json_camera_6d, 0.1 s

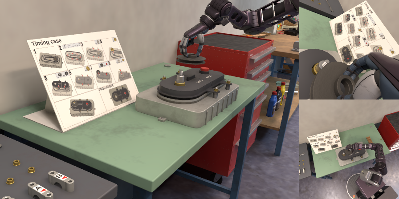R 158 -171 1251, -6 94 33, -98 0 -18, 33, tips 11 16 104, 21 60 105, 6 62 105, -8 36 47, -18 35 43. Base. Camera 455, 7 -94 -33
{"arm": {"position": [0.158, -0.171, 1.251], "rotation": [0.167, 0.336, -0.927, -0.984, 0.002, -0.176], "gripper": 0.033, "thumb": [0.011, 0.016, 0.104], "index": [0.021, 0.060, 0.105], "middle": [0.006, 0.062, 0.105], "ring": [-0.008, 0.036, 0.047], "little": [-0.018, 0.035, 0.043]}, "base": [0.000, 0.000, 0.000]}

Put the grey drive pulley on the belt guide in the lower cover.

{"arm": {"position": [0.127, -0.159, 1.208], "rotation": [0.209, 0.338, -0.918, -0.975, 0.006, -0.220], "gripper": 0.018, "thumb": [0.016, 0.054, 0.089], "index": [0.018, 0.040, 0.098], "middle": [0.004, 0.042, 0.097], "ring": [-0.008, 0.035, 0.047], "little": [-0.018, 0.034, 0.043]}, "base": [0.000, 0.000, 0.000]}
